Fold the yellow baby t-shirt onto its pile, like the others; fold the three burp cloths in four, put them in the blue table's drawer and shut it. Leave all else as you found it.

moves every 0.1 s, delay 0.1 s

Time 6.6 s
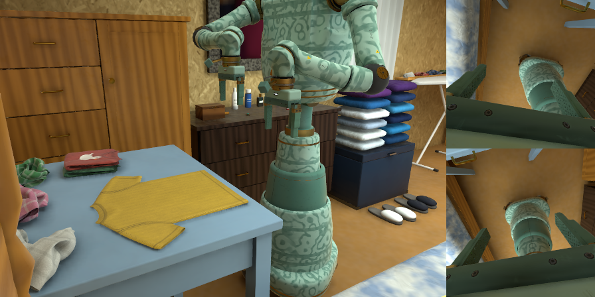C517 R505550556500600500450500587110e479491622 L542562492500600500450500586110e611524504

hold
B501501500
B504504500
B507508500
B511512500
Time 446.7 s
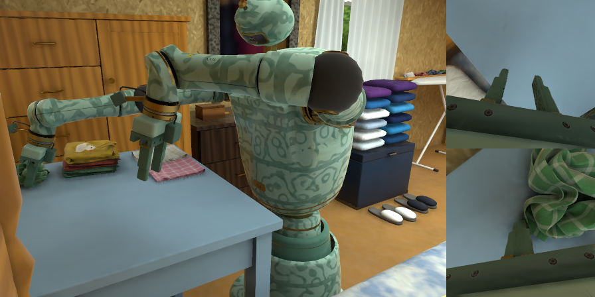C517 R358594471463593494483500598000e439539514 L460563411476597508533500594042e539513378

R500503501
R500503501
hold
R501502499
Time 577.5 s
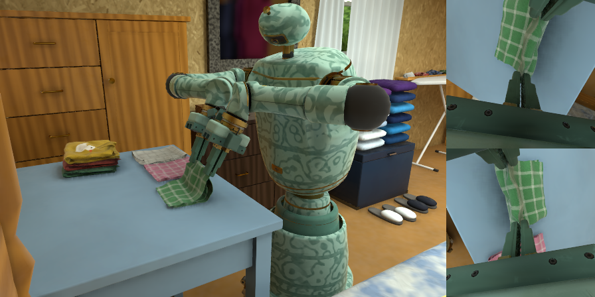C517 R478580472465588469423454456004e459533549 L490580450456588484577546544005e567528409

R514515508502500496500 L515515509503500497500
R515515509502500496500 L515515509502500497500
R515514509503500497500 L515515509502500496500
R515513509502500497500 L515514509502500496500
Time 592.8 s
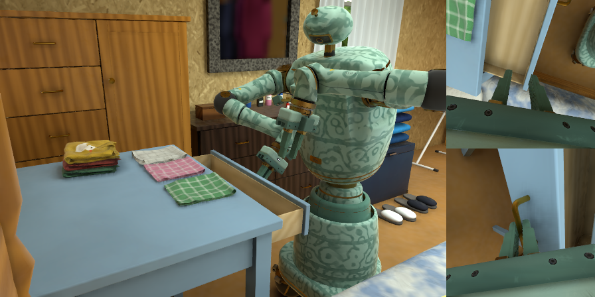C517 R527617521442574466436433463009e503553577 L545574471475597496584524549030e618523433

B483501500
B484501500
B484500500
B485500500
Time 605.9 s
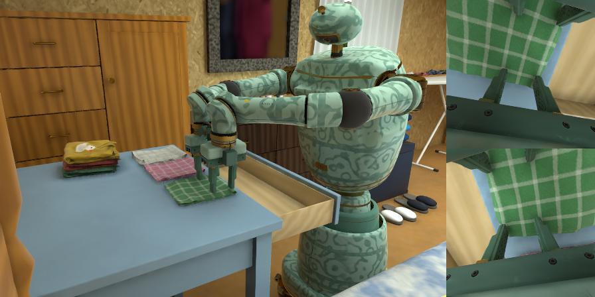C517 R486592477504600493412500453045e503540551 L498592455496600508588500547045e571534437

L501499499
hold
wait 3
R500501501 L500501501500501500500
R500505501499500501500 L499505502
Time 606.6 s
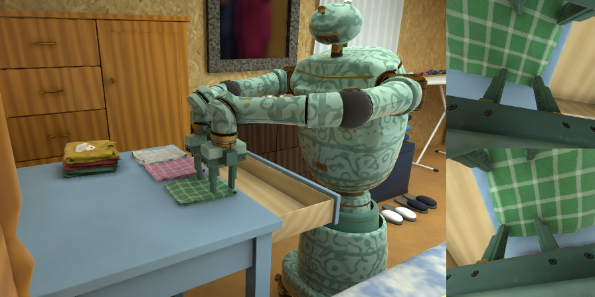C517 R486592477504600493412500453045e503540551 L498592455496600508588500547045e571534437

R500507501 L499508502499501501500
R500506500 L500506501
L501504501500500500500
R501501500 L500504501
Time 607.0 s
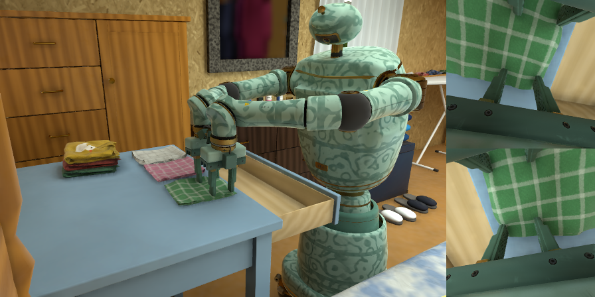C517 R486594477504600492412499453045e502542551 L498594455496600507589501546045e571535437

R500501501
R500502500
R500503500500500500495 L501504500500500500496
hold
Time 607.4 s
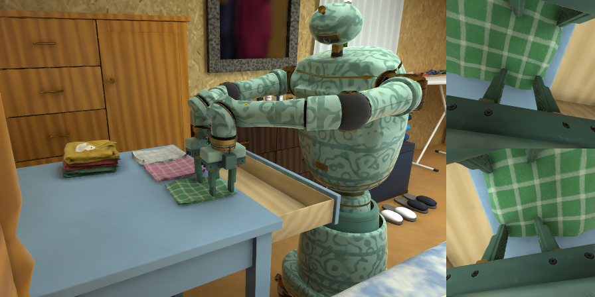C517 R486594477503600492412499453043e503542551 L498594455496600507588500547041e570536437

hold
R500503500 L500504500500500500497
hold
hold
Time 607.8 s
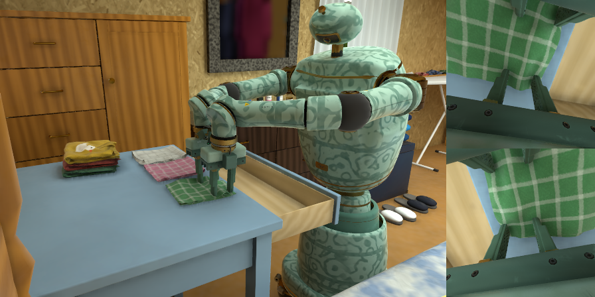C517 R486594477503600492412499453040e503542551 L498594456496600507589500547038e570536437

R500504500500500499493 L500503500500500500495
hold
L500504500
R500503501
R500503501501501500492 L500504500500500500492
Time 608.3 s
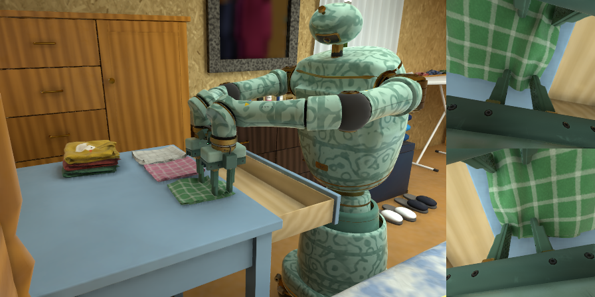C517 R486594477504600491412499453034e502542552 L498594456496600507589500547034e570536437

hold
R500504500
hold
R500504500500500500493 L500504500500500500493
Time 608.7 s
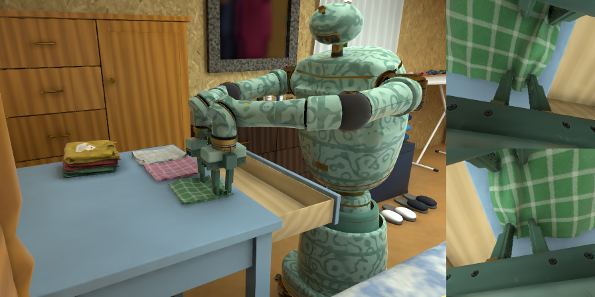C517 R486594477503600492412499453026e503542551 L498594456496600507589500547026e570536437

hold
hold
hold
R500503500500500499493 L500504500500500500493
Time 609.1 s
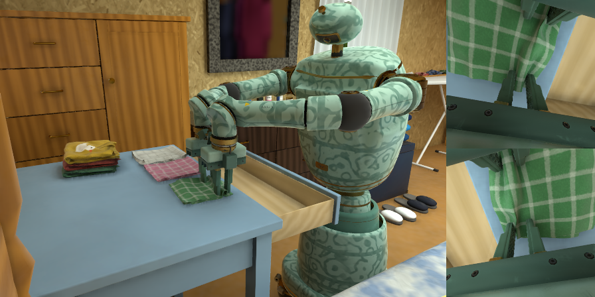C517 R486594477503600492412499453020e503542551 L498594456496600507589501547020e570536437

hold
R499504501
hold
R499504500501500500493 L500504500501500500493
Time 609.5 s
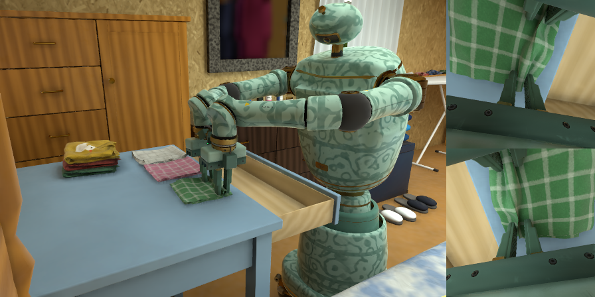C517 R486594477504600491412499453014e502542552 L498594456495600507589501547015e570536437

R499504500501500500493 L500504500501500500493
L500504500500500500494
R499504501 L500504500500500499494
L500505500500500499495
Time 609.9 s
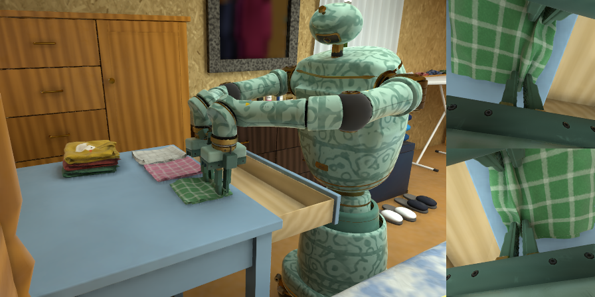C517 R486594477504600492412500453008e503542551 L498594456495600507589501547011e570536437

hold
L500504500
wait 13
L500505500
hold
L500504500
hold
hold
hold
hold
hold
hold
hold
L500505500
hold
L500504500
hold
hold
hold
hold
hold
L500505500
hold
L500504500
R499505501
hold
R499504501
R499504501500500500500
L500505500
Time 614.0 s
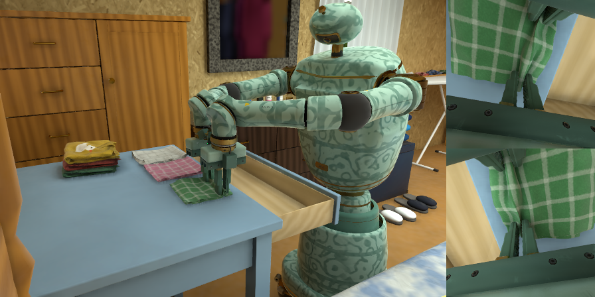C517 R486594477504600492412499453008e503542551 L498594456496600508589500547011e570536437

hold
L500504500
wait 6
R499499501 L500500500
R499493501500500501500 L500494500499500501500
R499484501500500502500 L501485500499500502500
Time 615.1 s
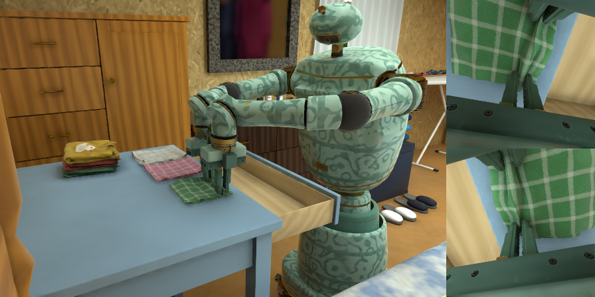C517 R486593477503600492412499453007e502542552 L497593456495600507589501546011e571535437

R501476501499500503500 L502478501499499503500
R502473501499500503500 L503474501498499503500
R503473500498499504500 L504474502498499503500
R504474500498499504500 L505474501498499504500
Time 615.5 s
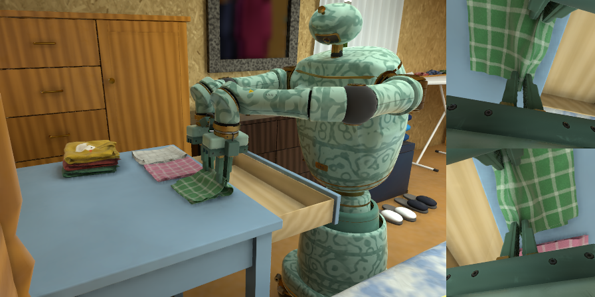C517 R486583477499599490412494453007e501536553 L498583456491599504588506547010e573530435

R505473501498499504500 L506473501498499504500
R507475501498499504500 L508474501498500504500
R509477501498499505500 L509477501498500504500
R511479501498500505500 L512478501497499505500
